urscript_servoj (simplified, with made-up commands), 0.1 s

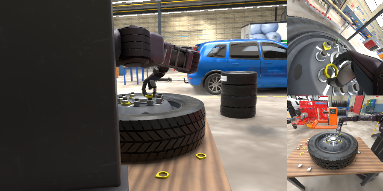R joints 75 47 -72 62 100 -62 -39, 613 -259 261, 0 0 -100, 68 73 -1, 37, tips 12 13 104, 20 64 105, 5 63 105, -9 35 48, -18 35 44. Torso joints 698. Base. Camera -572 -140 463, 98 -7 -17, -8 -100 -3
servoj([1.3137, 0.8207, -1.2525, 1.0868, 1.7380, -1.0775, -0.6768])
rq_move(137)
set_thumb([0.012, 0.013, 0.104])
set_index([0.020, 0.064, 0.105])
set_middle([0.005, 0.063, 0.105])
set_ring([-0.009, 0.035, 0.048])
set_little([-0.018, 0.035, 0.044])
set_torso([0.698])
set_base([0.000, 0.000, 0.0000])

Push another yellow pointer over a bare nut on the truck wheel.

servoj([1.2937, 0.8224, -1.2517, 1.0911, 1.7339, -1.0578, -0.6756])
rq_move(184)
set_thumb([0.013, 0.026, 0.102])
set_index([0.019, 0.058, 0.104])
set_middle([0.005, 0.057, 0.104])
set_ring([-0.009, 0.036, 0.048])
set_little([-0.018, 0.035, 0.043])
set_base([0.000, 0.000, 0.0001])
